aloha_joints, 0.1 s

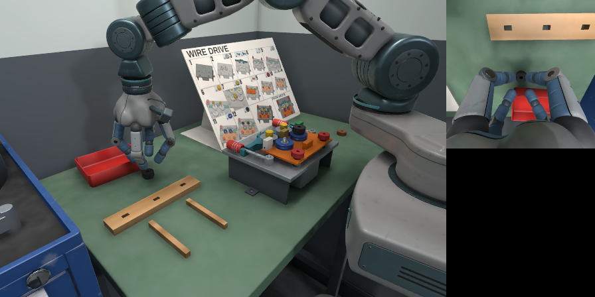R joints 41 -77 49 66 6 62 -6, 611 167 57, 7 -1 -100, 81 59 5, 35, tips 0 -27 158, 27 0 157, 0 27 158, -27 0 157. Torso joints 572. Base. Camera 133 524 364, 52 -72 -45, -82 -58 -1
[0.721, -1.336, 0.855, 1.159, 0.102, 1.076, -0.107, 0.22, 0.000, -0.027, 0.158, 0.027, 0.000, 0.157, 0.000, 0.027, 0.158, -0.027, 0.000, 0.157, 0.572, 0.000, 0.000, 0.000]

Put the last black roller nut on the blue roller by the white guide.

[0.720, -1.336, 0.861, 1.159, 0.101, 1.070, -0.105, 0.22, 0.000, -0.027, 0.158, 0.027, 0.000, 0.157, 0.000, 0.027, 0.158, -0.027, 0.000, 0.157, 0.572, 0.000, 0.000, 0.000]
